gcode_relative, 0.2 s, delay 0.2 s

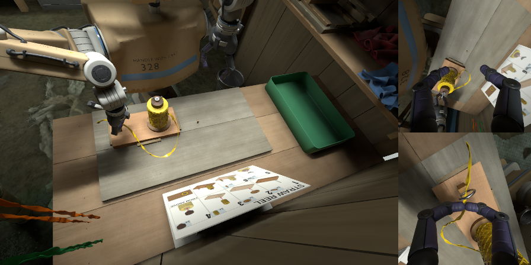R 248 -256 911, -20 -1 -98, -73 67 14, 0, tips 0 -8 130, 0 7 131. L 309 88 1123, 1 0 -100, 95 31 1, 60, tips 0 39 146, 0 -38 147. Base. Camera 659 -266 1558, -33 36 -87, 51 85 16

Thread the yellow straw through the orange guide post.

T1 G91 G1 X0.0 Y0.0 Z0.0 A0.0 B0.0 C0.0 S0.3
